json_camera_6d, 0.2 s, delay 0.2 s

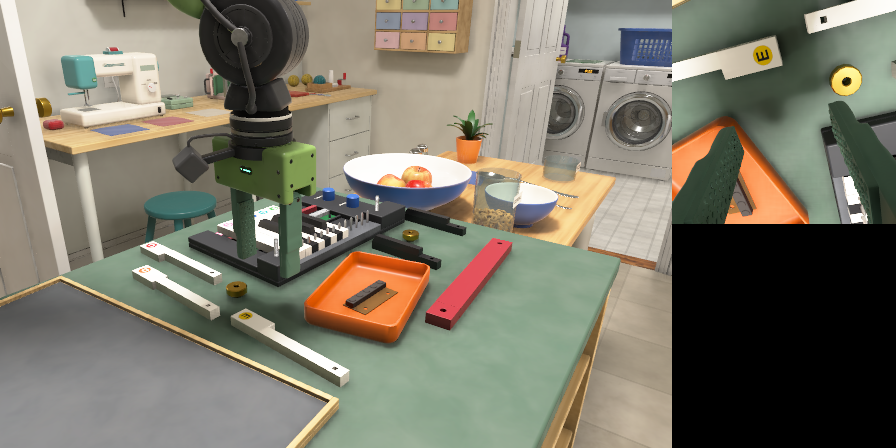R -78 43 579, -1 92 38, -77 -25 59, 60. Camera 1158, 1 -93 -37
{"arm": {"position": [-0.078, 0.043, 0.579], "rotation": [-0.638, 0.288, -0.714, -0.770, -0.251, 0.587], "gripper": 0.060}}

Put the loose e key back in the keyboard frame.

{"arm": {"position": [-0.083, 0.080, 0.560], "rotation": [-0.639, 0.284, -0.715, -0.770, -0.248, 0.589], "gripper": 0.060}}
